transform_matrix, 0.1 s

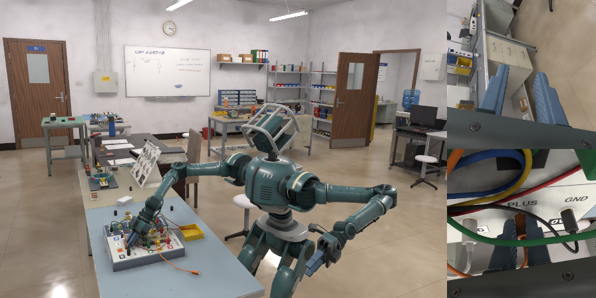R 663 -274 66, 63 1 -77, 0 100 1, 12. L 399 502 233, 94 0 -35, -35 -20 -92, 30. Base. Camera 1234 1036 846, -63 -74 -23, -76 65 2
right matrix: -0.775 -0.002 0.632 0.663 0.001 1.000 0.005 -0.274 -0.632 0.005 -0.775 0.066; gripper: 0.012
left matrix: 0.071 -0.345 0.936 0.399 -0.980 -0.198 0.001 0.502 0.185 -0.917 -0.353 0.233; gripper: 0.030
base: 0.000 0.000 0.000

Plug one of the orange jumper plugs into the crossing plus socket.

right matrix: -0.775 -0.002 0.632 0.662 0.001 1.000 0.005 -0.274 -0.632 0.005 -0.775 0.070; gripper: 0.022
left matrix: 0.071 -0.345 0.936 0.399 -0.980 -0.198 0.001 0.503 0.185 -0.917 -0.352 0.233
